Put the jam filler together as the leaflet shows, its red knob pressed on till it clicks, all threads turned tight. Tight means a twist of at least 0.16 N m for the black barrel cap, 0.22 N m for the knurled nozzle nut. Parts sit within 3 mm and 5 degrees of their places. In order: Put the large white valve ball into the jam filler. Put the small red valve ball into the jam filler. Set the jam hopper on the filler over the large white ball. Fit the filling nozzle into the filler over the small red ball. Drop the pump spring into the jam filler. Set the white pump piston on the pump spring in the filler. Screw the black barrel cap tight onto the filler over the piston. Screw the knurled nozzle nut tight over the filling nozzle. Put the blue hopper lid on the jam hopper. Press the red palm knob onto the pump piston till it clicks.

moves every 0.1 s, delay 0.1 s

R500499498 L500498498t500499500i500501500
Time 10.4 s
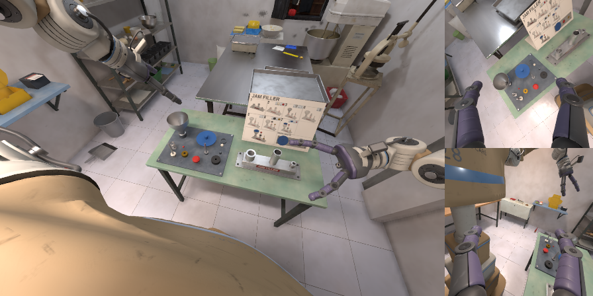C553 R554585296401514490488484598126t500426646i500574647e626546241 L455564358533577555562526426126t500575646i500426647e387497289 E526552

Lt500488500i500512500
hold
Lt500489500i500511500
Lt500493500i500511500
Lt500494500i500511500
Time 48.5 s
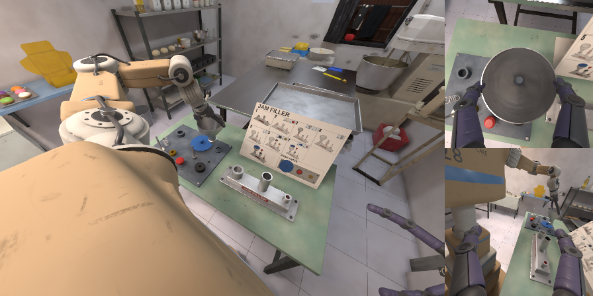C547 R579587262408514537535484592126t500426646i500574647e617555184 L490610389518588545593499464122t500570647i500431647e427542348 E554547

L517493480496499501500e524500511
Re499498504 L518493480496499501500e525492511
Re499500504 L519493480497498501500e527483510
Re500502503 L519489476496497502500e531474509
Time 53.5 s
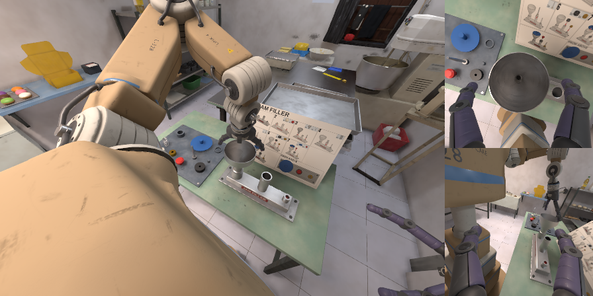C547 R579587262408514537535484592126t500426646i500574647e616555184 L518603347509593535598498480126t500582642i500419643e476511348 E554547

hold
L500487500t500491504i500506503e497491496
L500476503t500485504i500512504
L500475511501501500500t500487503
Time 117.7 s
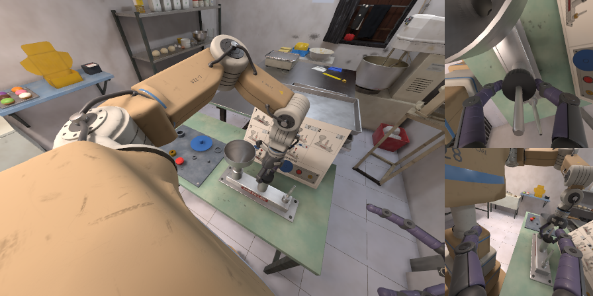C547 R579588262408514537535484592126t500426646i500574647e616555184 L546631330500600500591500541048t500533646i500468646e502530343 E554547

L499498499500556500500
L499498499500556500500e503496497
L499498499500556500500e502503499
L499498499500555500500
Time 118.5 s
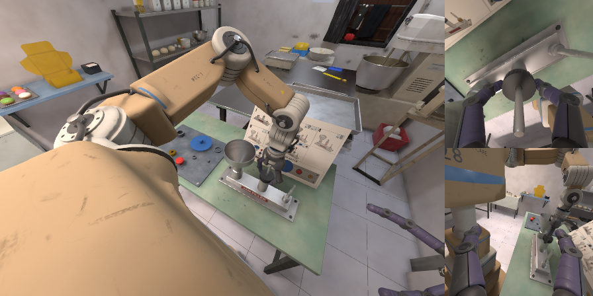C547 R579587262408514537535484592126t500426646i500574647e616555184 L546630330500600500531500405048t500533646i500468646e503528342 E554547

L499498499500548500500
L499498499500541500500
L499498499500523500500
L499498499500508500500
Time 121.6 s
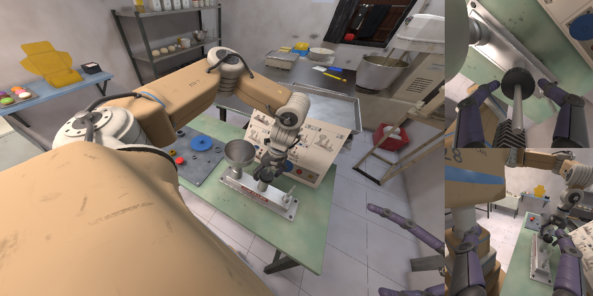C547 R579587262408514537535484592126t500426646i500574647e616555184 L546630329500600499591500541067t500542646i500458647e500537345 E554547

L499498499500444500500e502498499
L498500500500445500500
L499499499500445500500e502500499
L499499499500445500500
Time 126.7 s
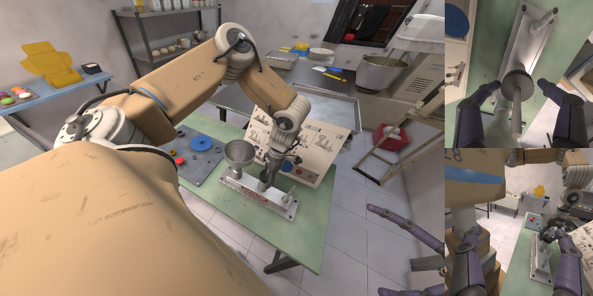C547 R579587262408514537535484592126t500426646i500574647e616555184 L546631329500600500501500400067t500542646i500458647e504527341 E554547

L498499500500445500500
L498499500500444500500i500501500
L499499499500444500500
L499498499501444500500
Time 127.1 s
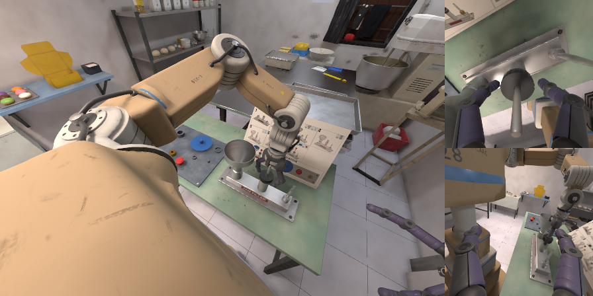C547 R579587262408514537535484592126t500426646i500574647e616555184 L546631329500600499575500434067t500542646i500458647e502532343 E554547

L499498499501445500500e501507500
L499499499500444500500
L499499499500445500500
L498499500500445500500
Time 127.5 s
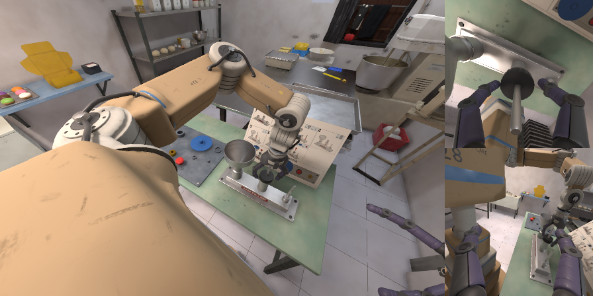C547 R579587262408514537535484592126t500426646i500574647e616555184 L546631329500600500599500510067t500542646i500458647e501536344 E554547

L499499500500444500500
L499499499500444500500e502502499
L499498499500445500500
L499498499500445500500e502498499
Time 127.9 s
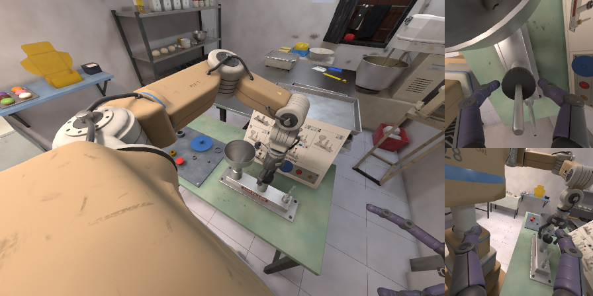C547 R579588262408514537535483592126t500426646i500574647e616555184 L546631329500600500559500581067t500542646i500458647e500539345 E554547

L498500499500444500500
L499499499500444500500e502500499
L498498500500451500500e502496499
L498498501500461500500
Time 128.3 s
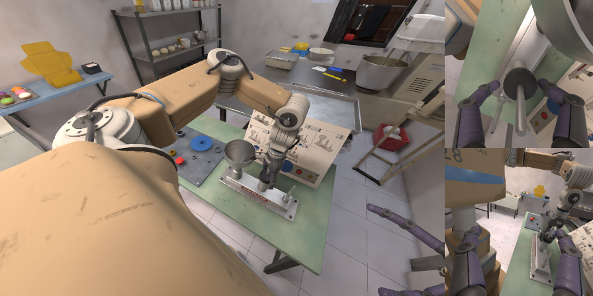C547 R579587262408514537535484592126t500426646i500574647e616555184 L546631329500600500483500599067t500542646i500458647e500537345 E554547

L498499500500476500500
hold
hold
hold
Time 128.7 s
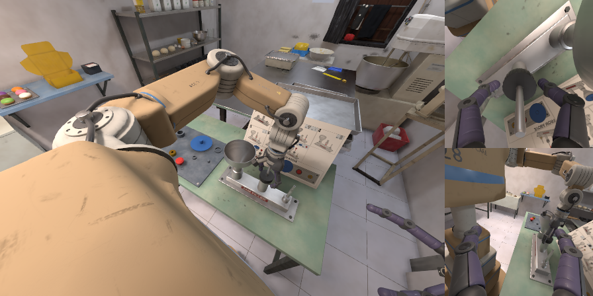C547 R579587262408514537535484592126t500426646i500574647e616555184 L546631330500600500463500593067t500542646i500458647e500538345 E554547

Lt500495500i500505500
L499498500500501500500
Lt500495500i500505500
Lt500495500i500505500
L498499499500501500500t500495500i500505500
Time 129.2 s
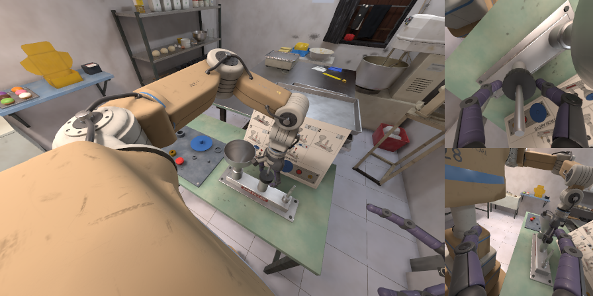C547 R579587262408514537535484592126t500426646i500574647e616555184 L546631330500600500464500593056t500536646i500464647e500538345 E554547

L498499499500503500500t500495500i500505500
L499499499500514500500t500499500i500501500
L499499499500527500500t500492498i500513497
L499498499500541500500t500483496i500525493
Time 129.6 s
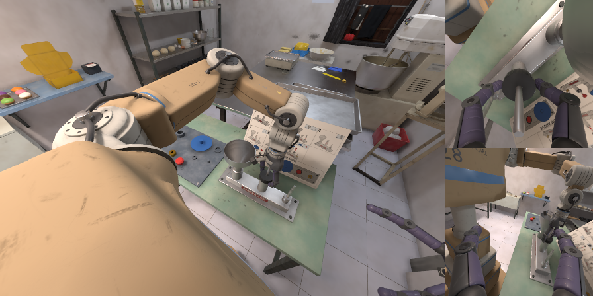C547 R579587262408514537535484592126t500426646i500574647e616555184 L546631330500600500484500599051t500534646i500466647e500537345 E554547

L499498499500551500500t500477493i500533489
L499498499500554500500e504490497
L499498499500556500500t500476493i500533489
L499498499500556500500
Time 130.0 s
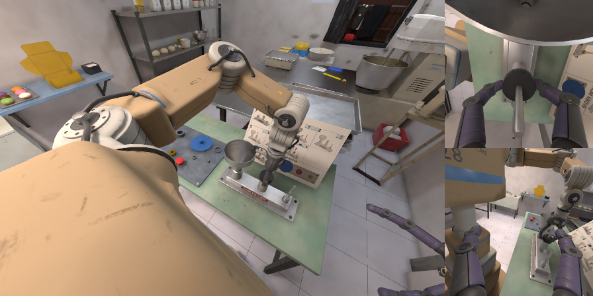C547 R579587262408514537535484592126t500426646i500574647e616555184 L546631330500600500559500581048t500533645i500468646e501533344 E554547

L499498499500557500500e505489495
L499498498500557500500
L499498498500557500500
L499498499500555500500e502496498
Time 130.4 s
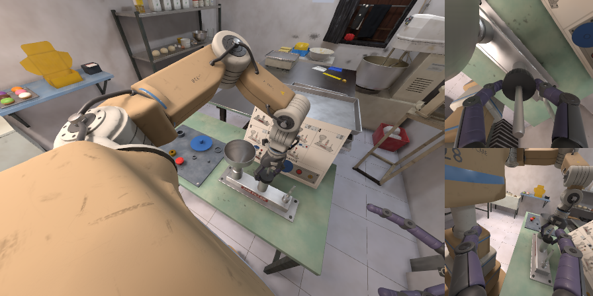C547 R579587262408514537535484592126t500426646i500574647e616555184 L546631330499600500600501509048t500532646i500468646e503529342 E554547

L499498499499556500500
L499498498499556500500e502501499
L499498498500555499500
L499498499500550499500e501504500
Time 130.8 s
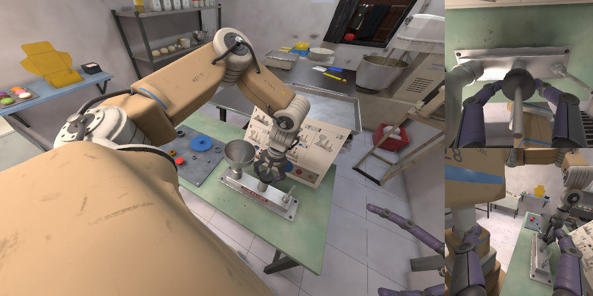C547 R579588262408514537535484592126t500426646i500574647e616555184 L546631329500600500573500432048t500532646i500468646e503528341 E554547

L499498499500545500500
L499498499500537500500
L499498499500531500500e500502500
L499498499500529500500
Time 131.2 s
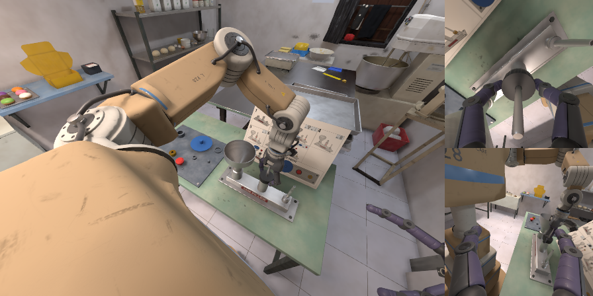C547 R579587262408514537535484592126t500426646i500574647e616555184 L546631330500600500524500403048t500532646i500468646e503528341 E554547

L498498499500528500500
L499498499500527500500
L499498499500527500500
L499498499500524500500
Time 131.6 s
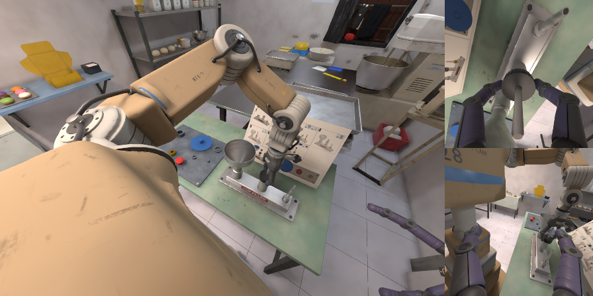C547 R579587262408514537535484592126t500426646i500574647e616555184 L546631330500600501482500402047t500532646i500468646e504527341 E554547

L499498499499520500500
L499498499499512500500
hold
hold
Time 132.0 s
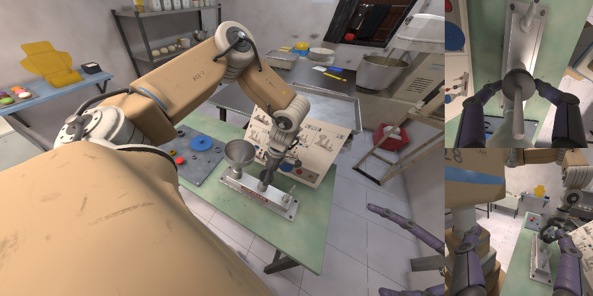C547 R579587262408514537535484592126t500426646i500574647e616555184 L546631330500600500464500407047t500532646i500468646e504526340 E554547

L499498499500500500500t500483496i500526493
Lt500494499i500509499
L500498498500500500500t500501500i500499500
L500498498500498500500t500503500i500497500
L500499498500491500500t500505500i500496500
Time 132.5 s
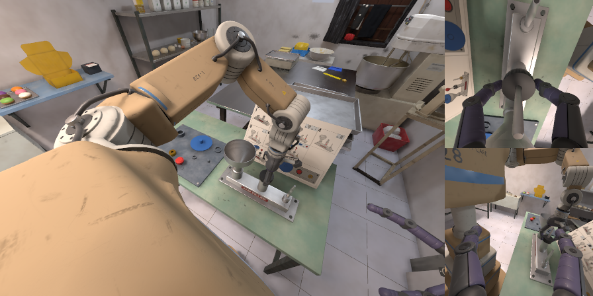C547 R579587262408514537535484592126t500426646i500574647e616555184 L546631329500600500465500406051t500533646i500466647e504526340 E554547

L500499499500481500500t500509500i500493500
L499499500500471500500t500507500i500493500
L498498500500464500500t500504500i500496500
L498499500500466499500
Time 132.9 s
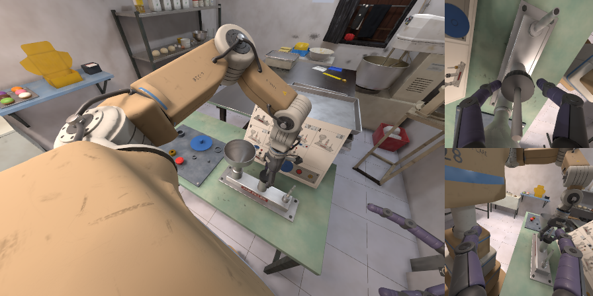C547 R579587262408514537535484592126t500426646i500574647e616555184 L546631329499600500498500400066t500541646i500459647e503528341 E554547

L497499501500472500500
L497499500500484500500
L498499499500494500500
hold
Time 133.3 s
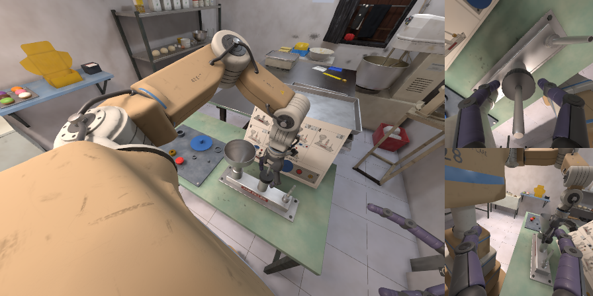C547 R579587262408514537535484592126t500426646i500574647e616555184 L546631330500600500532500405066t500542646i500458647e502530342 E554547

hold
Lt500495500i500505500
hold
Lt500495500i500505500
L499498499500501500500t500495500i500505500
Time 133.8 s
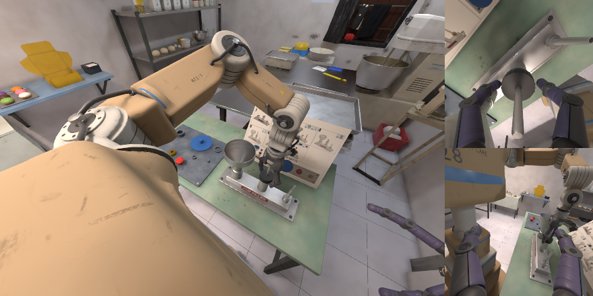C547 R579587262408514537535484592126t500426646i500574647e616555184 L546631330500600500532500405059t500538646i500462647e502530342 E554547

Lt500495500i500505500
Lt500495500i500505500
L499499500500501500500t500499500i500500499
L499499500500503500500t500489498i500517496
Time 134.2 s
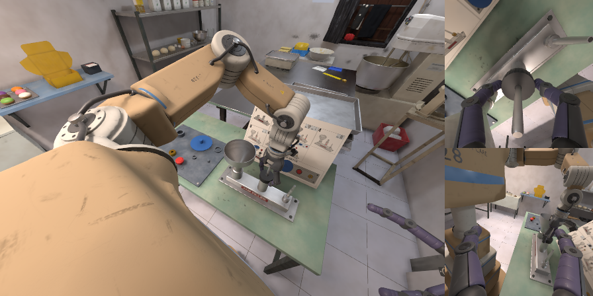C547 R579587262408514537535484592126t500426646i500574647e616555184 L546631329500600500531500405052t500534646i500465647e502530342 E554547

L499499499500511500500t500478493i500534489
L499499499500519500500t500469488i500545481
L499498499500524500500t500470489i500543482
L499498499500525499500t500469489i500544481
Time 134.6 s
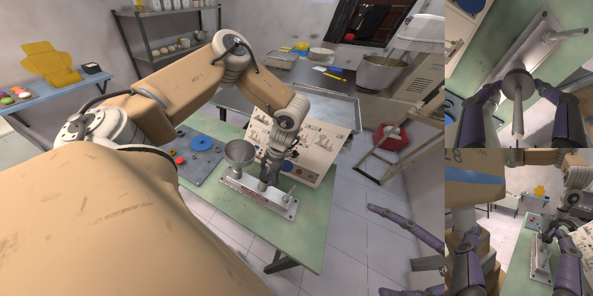C547 R579587262408514537535484592126t500426646i500574647e616555184 L546631329499600500512500401047t500531645i500467646e503529342 E554547

L499498499500525499500i500544481
L498498500500525500500
L499498500500523500500
L499498499500520500500
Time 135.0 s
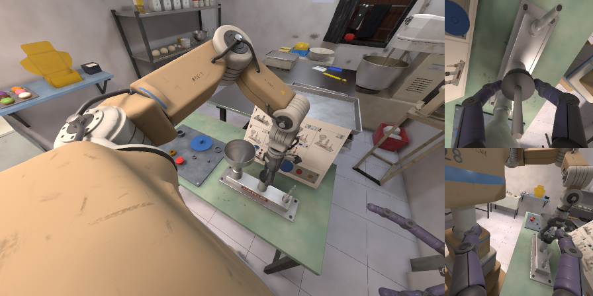C547 R579587262408514537535484592126t500426646i500574647e616555184 L546631330500600500479500402048t500532645i500467646e504527341 E554547

L497499500500513500500
L495499501500506500500
hold
hold
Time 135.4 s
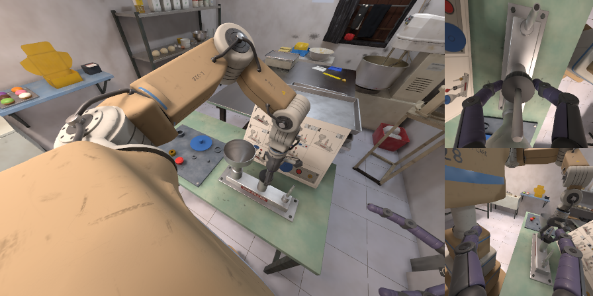C547 R579587262408514537535484592126t500426646i500574647e616555184 L546631329501600500466500406047t500531645i500467646e503527341 E554547

Lt500477493i500535488
Lt500492498i500513498
Lt500501500i500499500
Lt500503500i500497500
Lt500504500i500496500
Lt500509500i500493500
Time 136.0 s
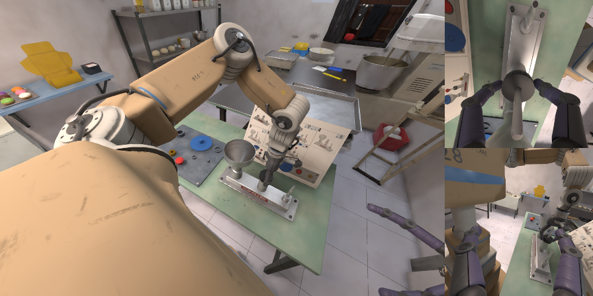C547 R579587262408514537535484592126t500426646i500574647e616555184 L546631329500600500464500407053t500534646i500464646e503526341 E554547

Li500493500
Lt500505500i500496500
Li500499500
hold
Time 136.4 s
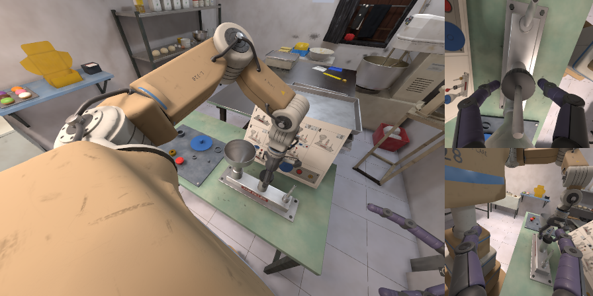C547 R579587262408514537535484592126t500426646i500574647e616555184 L546631330500600500464500407067t500542646i500458646e503526341 E554547

L499496499
L499486500500499500500
L499473500500495500500
L497461501500485498500
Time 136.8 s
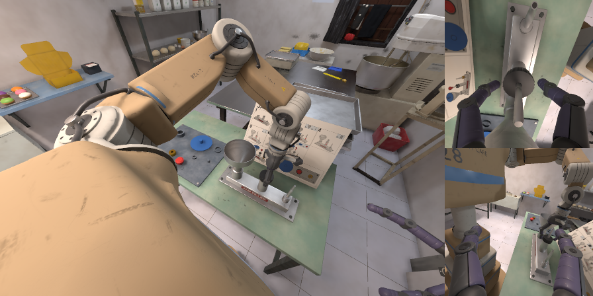C547 R579587262408514537535484592126t500426646i500574647e616555184 L546625330500600500467500406066t500542646i500458646e502523341 E554547

L496451504500475496500
L493446509500468495500
L489444514500464494500
L483452522499464493500e461479509
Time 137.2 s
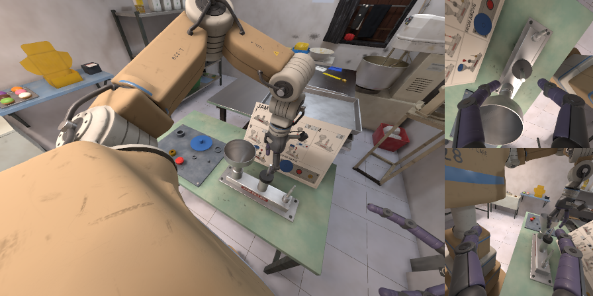C547 R579587262408514537535484592126t500426646i500574647e616555184 L543603334508600502511501401066t500542646i500458646e489511344 E554547

L478465530500466492500e458487510
L473483538500467492500
L469498543500467492500
L467510544500466492500
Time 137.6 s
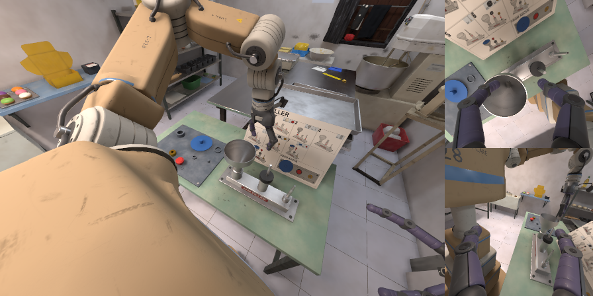C547 R579587262408514537535484592126t500426646i500574647e616555184 L533595349518598508558496418066t500542646i500458646e468511350 E554547

L465518545500462491500
L464522542500461491500
L462523540500462491500
L459524537500462492500
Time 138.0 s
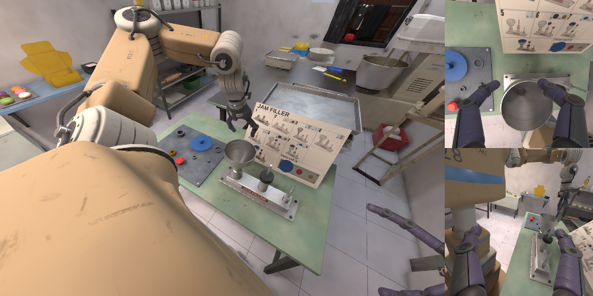C547 R579587262408514537535484592126t500426646i500574647e616555184 L517604369524595519592484463066t500542646i500458646e449523353 E554547

L457523533499463493500
L454522529497464493500
L451521525496466494500
L447520520494468496500
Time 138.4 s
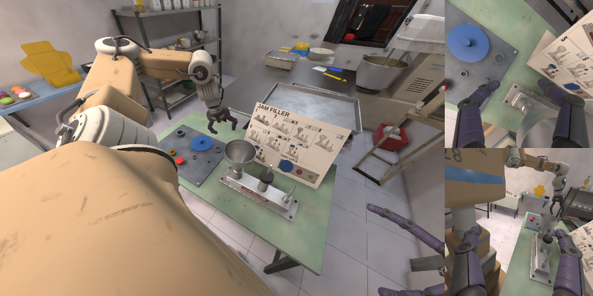C547 R579587262408514537535484592126t500426646i500574647e617555184 L497614382521594527595474517066t500542646i500458646e432535350 E554547

L446518515493470498500
L444518511491471499500
L443516507490472500500
L443515504490472501500
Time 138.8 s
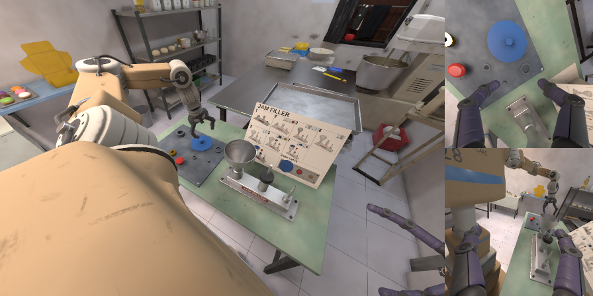C547 R579587262408514537535484592126t500426646i500574647e617555184 L473623387513597521577477559066t500542646i500458646e421543344 E554547

L443515502490472502500
L442515500490471502500e490501495
L443514499490471502500
L444517498491471503500
